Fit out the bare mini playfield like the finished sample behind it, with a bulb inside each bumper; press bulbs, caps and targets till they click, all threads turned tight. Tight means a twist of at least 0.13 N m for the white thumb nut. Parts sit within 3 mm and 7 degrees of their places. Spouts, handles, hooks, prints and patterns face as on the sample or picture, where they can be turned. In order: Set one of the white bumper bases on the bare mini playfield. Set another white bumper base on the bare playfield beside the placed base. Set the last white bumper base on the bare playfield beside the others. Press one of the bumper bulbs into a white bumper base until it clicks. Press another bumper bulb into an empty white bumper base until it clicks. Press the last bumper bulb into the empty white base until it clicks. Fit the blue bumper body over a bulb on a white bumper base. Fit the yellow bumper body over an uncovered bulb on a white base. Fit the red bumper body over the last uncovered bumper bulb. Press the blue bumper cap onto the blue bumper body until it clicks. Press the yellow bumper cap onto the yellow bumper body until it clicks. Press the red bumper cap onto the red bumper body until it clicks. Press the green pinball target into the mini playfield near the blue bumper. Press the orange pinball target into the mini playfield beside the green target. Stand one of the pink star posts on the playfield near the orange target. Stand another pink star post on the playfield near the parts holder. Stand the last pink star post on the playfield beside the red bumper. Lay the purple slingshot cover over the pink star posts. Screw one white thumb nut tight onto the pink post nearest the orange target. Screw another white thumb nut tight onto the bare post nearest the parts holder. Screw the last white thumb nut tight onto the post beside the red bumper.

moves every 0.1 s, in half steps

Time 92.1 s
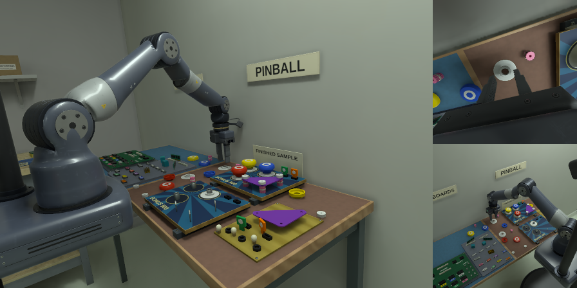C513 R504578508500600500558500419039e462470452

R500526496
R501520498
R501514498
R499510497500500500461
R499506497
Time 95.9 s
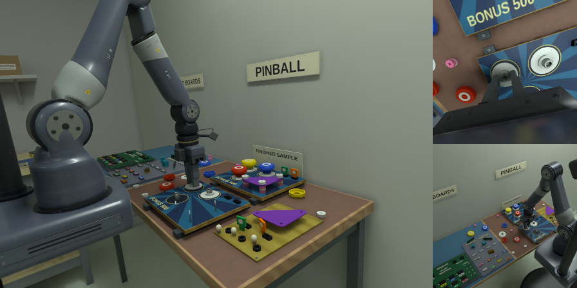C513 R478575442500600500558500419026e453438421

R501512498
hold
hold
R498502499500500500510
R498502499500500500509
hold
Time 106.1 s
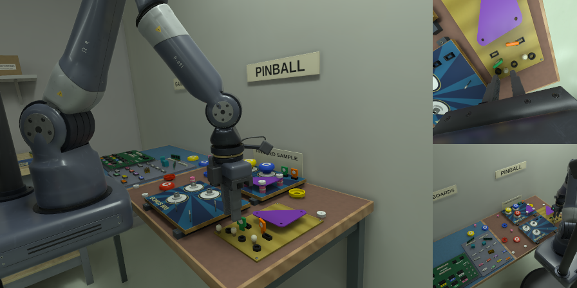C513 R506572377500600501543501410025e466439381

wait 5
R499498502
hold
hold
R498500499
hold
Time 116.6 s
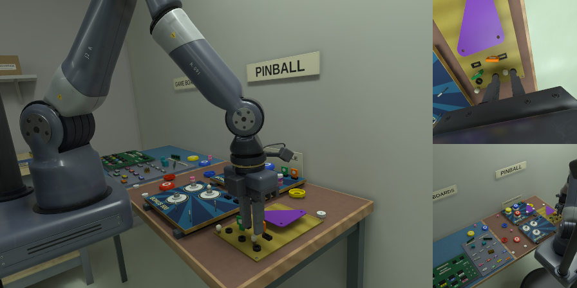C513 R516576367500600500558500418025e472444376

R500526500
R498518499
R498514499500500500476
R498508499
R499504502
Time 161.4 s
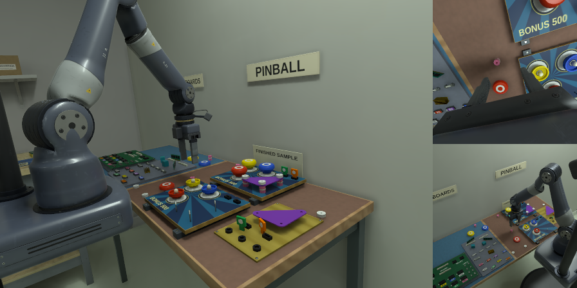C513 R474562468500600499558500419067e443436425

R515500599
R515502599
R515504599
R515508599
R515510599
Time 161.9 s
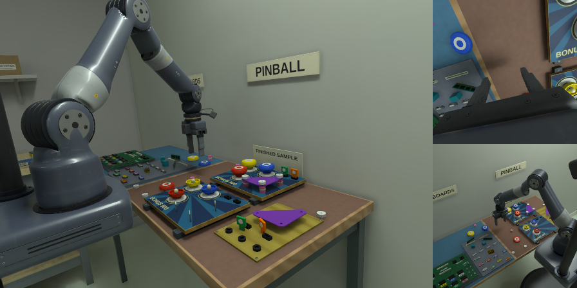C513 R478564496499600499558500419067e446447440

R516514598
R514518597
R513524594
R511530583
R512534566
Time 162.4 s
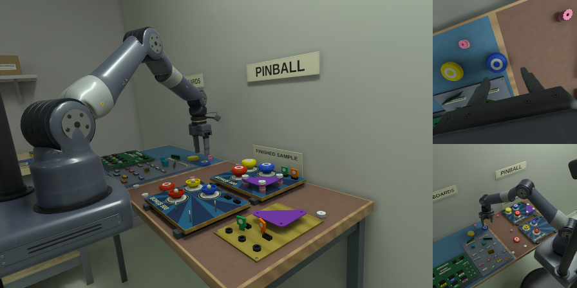C513 R482570521499600499558500419067e449465456

R507532540
R503526519
R500514504
hold
hold
R501498498
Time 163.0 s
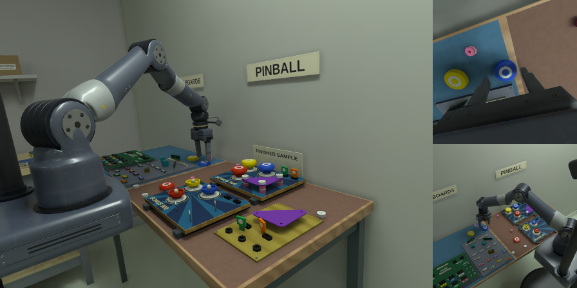C513 R482575525499600500558500419067e450473460

R501500498
R502512496
R500524494
R500526496
R499522497
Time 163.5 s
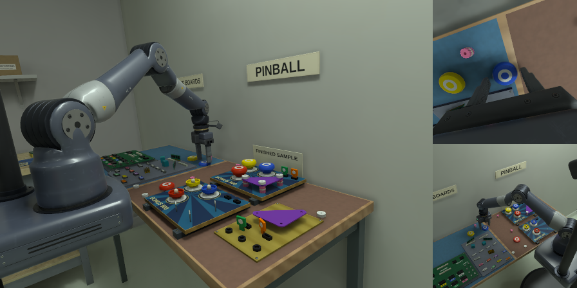C513 R483580525499600500558500419067e451475461

R501516498
R501512498503500499460
R501506498503500499460
R499502497500500500460
R499498497500500500460
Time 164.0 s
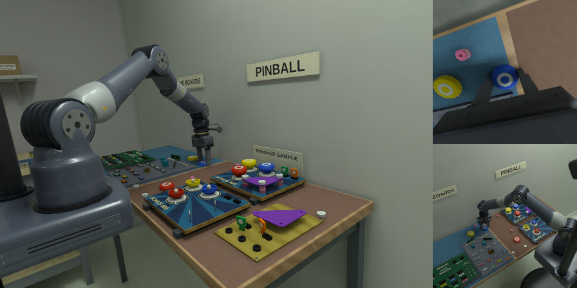C513 R483583525500600500558500419054e452477462

R499498497500500500490
R499498497500500500490
R501498498500500500490
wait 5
R500498496
hold
hold
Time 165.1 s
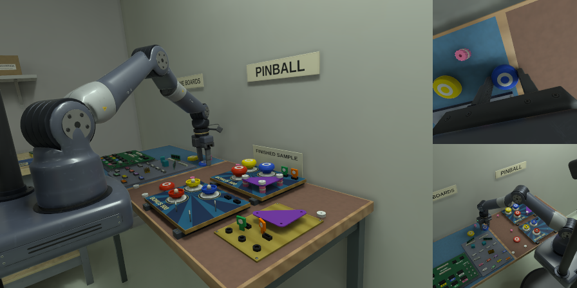C513 R483583525500600500558500419054e452477462

hold
R499478493
R499454487
R503434467
R506428444
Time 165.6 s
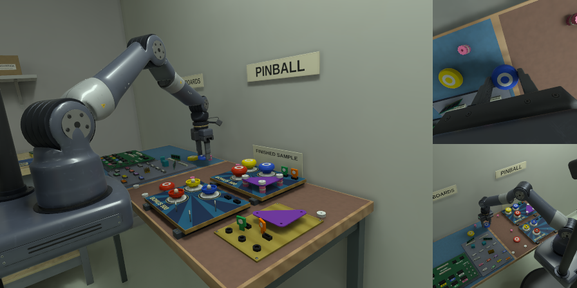C513 R483573520500600500558500419054e451469458

R506434422
R506450407
R507464399
R509472395
R508480393
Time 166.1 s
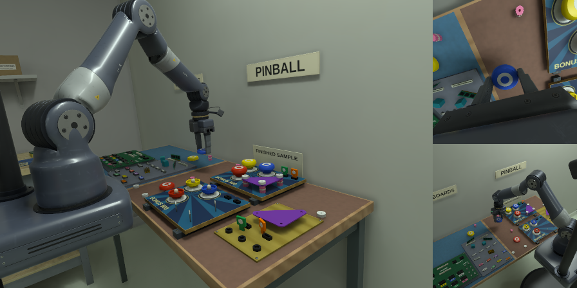C513 R486562494500600501558501419054e450450442

R508488393
R508492391
R508496391
R508500393
R508502393
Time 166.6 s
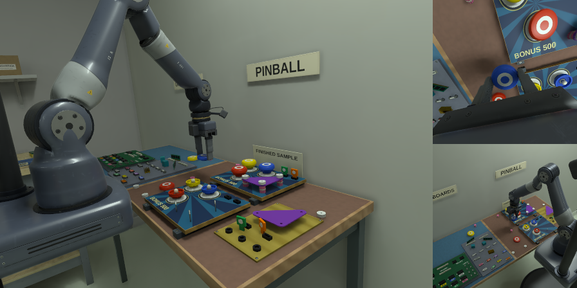C513 R488561465500600501558501419054e450439426

R509504394
R510508392
R508512393
R507514395
R508514404
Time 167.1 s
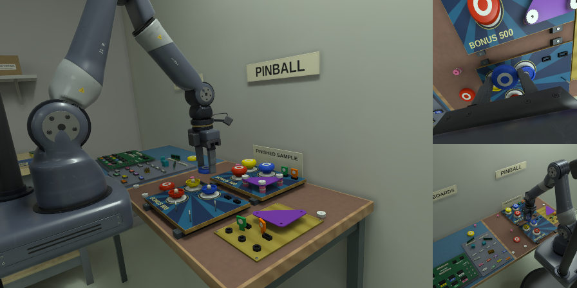C513 R491564437500600501558501419054e452435412

R508514417
R506516440
R503514462
R501508483
hold
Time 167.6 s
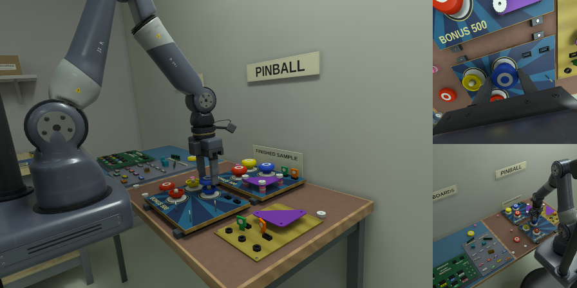C513 R492568425500600500558500419054e455435407

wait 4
R500500500
hold
hold
hold
R498506499
R498514499
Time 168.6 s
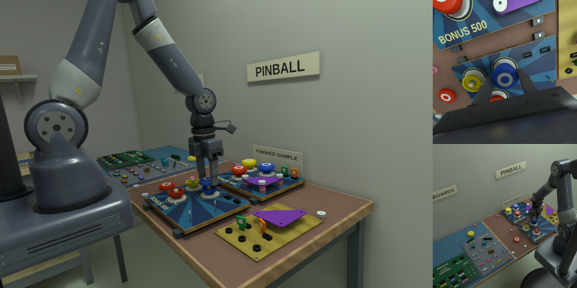C513 R492569425500600500558500419054e456435407

R500518500
R500516500
R500510500
R498506499
hold
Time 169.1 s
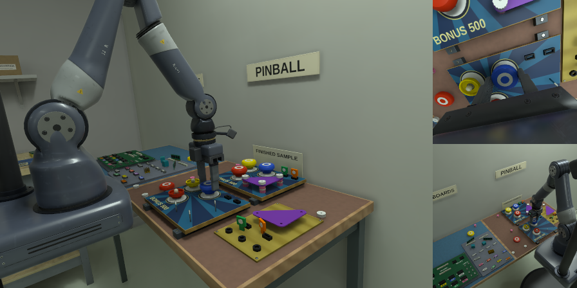C513 R492572425500600500558500419054e459437409

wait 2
R501508498
R501516498
R501522498
R501526498
R498528499
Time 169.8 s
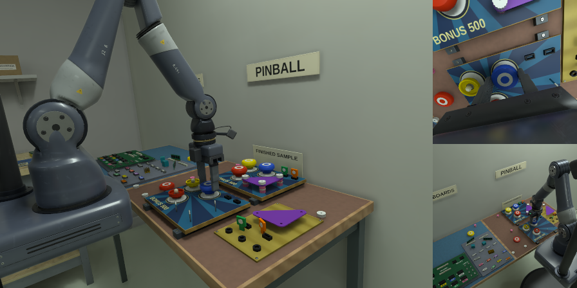C513 R492572425500600500558500419054e459437409

R498530499
hold
hold
R498516499
R498502499
R498500499
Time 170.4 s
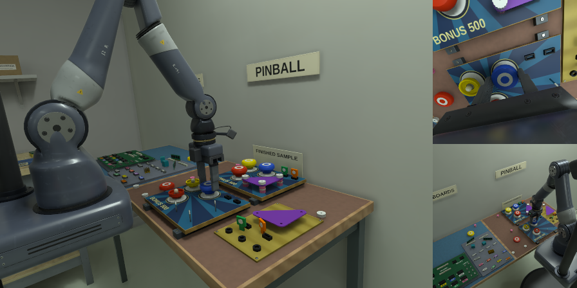C513 R492572425500600500558500419054e459437409

R499500497499500502510
R501500498500500500509
hold
hold
R498498499
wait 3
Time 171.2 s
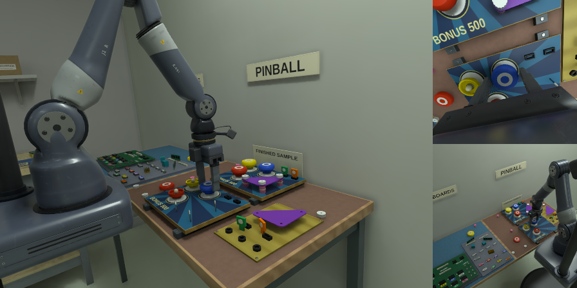C513 R492572425500600500558500419063e459437409

R500470500
R500444500
R501444498
R499462497
R500480500
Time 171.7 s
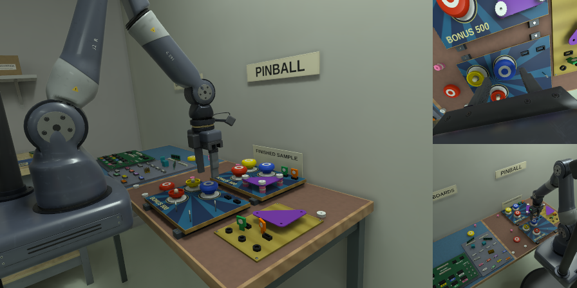C513 R492562425500600500558500419063e450432405

R500494500
hold
hold
hold
B500501500
B499510500
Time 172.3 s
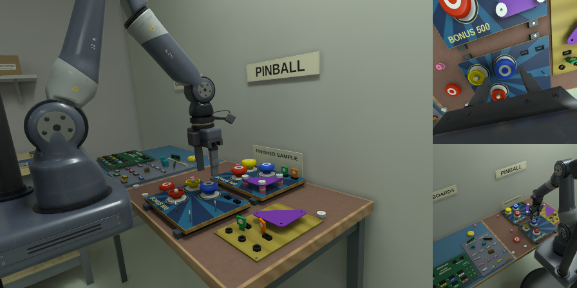C513 R492561425500600500558500419063e450432405

B498524500
R497498503500500500500 B498536500
B498537500
B498525500
hold
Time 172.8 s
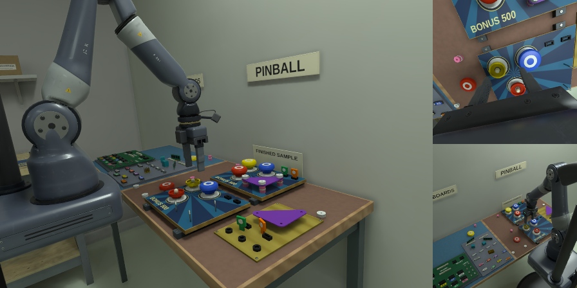C513 R481561438500600500558500419063e440432416

hold
hold
R498500499
hold
hold
hold
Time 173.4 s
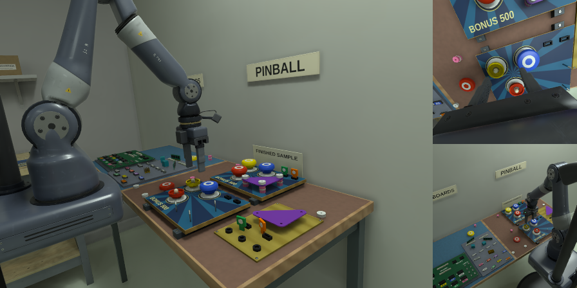C513 R482561437500600500558500419063e440432416

R497494518
R494488541500500500504
R492488566
R490492587
R487496599
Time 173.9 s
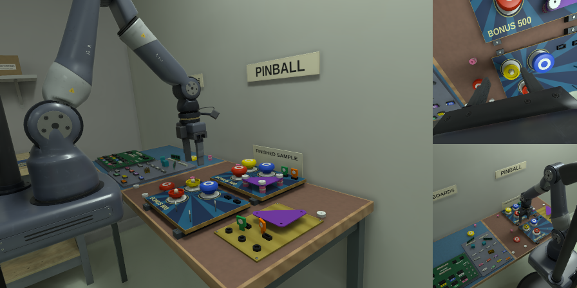C513 R480559450500600500558500419067e438432421

R488496603
R487498605
R487500605
R488504603
R488504603
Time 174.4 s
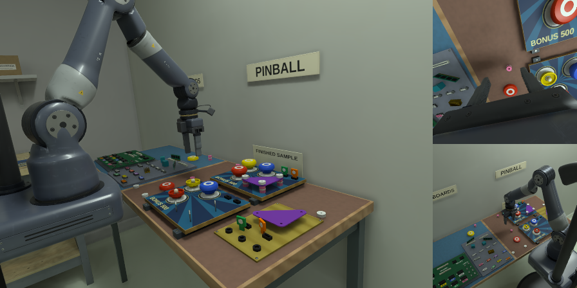C513 R477559476500600500558500419067e438438436

R487504605
R487506605
R486508602
R486508600
R488510603
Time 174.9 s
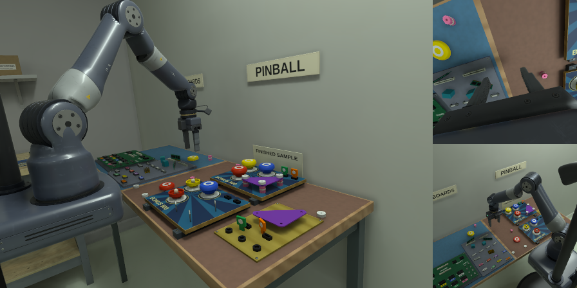C513 R473561508500600500558500419067e438448452

R488512603
R486514600
R486516600
R488522601
R487526599
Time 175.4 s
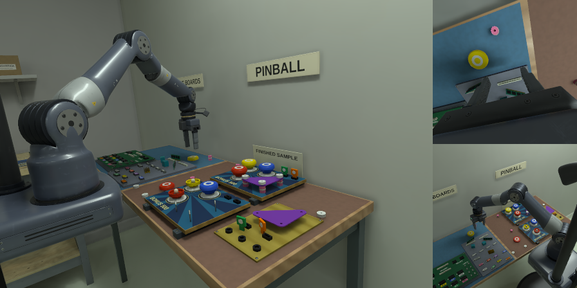C513 R469566536500600500558500419067e438466469

R489532584
R491536568
R495534543
R499526523
R500514506
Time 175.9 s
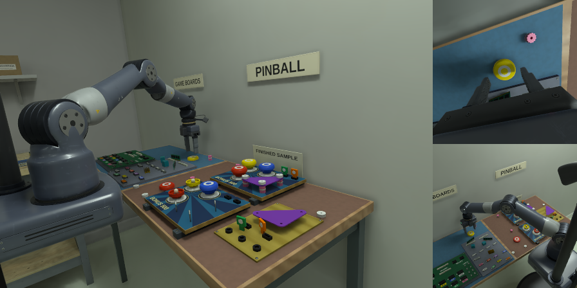C513 R467575552500600500558500419067e437485479

R500504500
hold
hold
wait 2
R500496496
hold
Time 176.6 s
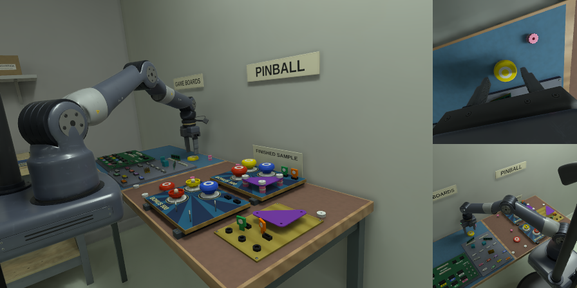C513 R467575552500600500559500419067e437485479

hold
hold
R500512496
R500524496
R500528496
R501522498
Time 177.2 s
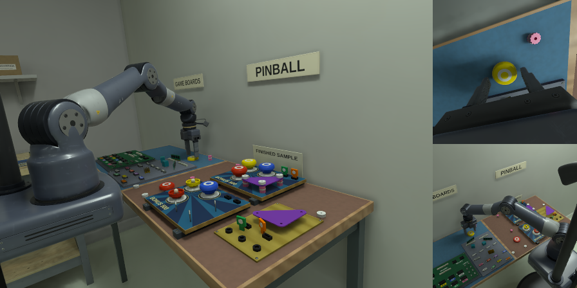C513 R467579552500600500558500419067e438487479

R501516498
R501512498500500500460
R499508497500500500460
R499502497500500500460
R499498497
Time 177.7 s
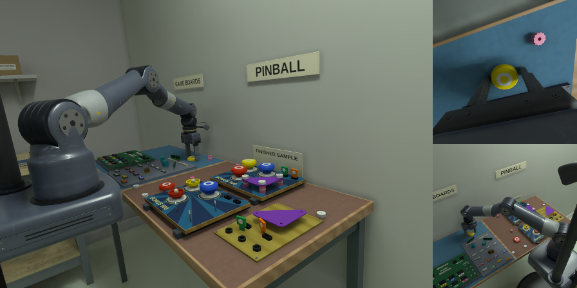C513 R467583552500600500558500419067e438489480

hold
R501498498500500500460
R501498498500500500490
R499498497502500501490
R499498497502500501490
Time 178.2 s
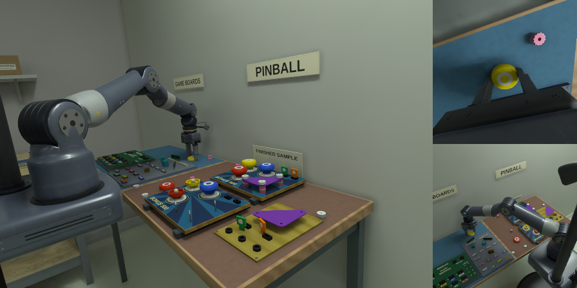C513 R467583552499600500559501419053e438489480

hold
hold
R500478494
R501456487
R503436467
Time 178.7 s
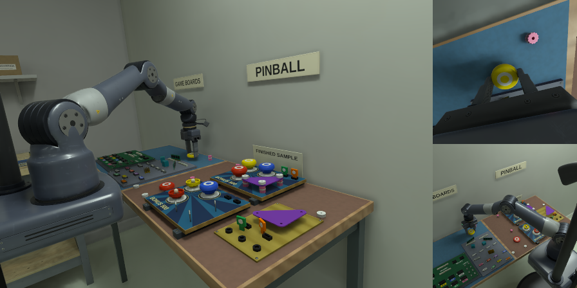C513 R467579551499600501559501419053e438485479

R504430443
R507434421
R509450406
R510462398
R509472395498500499500
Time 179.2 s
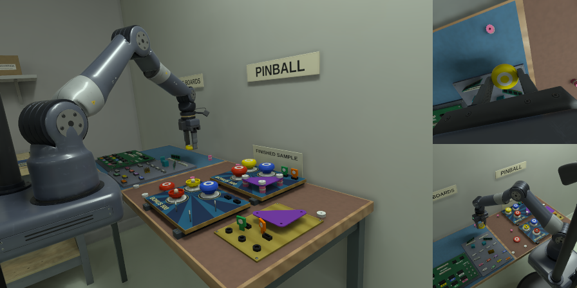C513 R470564527499600501558501419053e438461465

R508478393
R507484395
R509490394
R510494392
R510496392
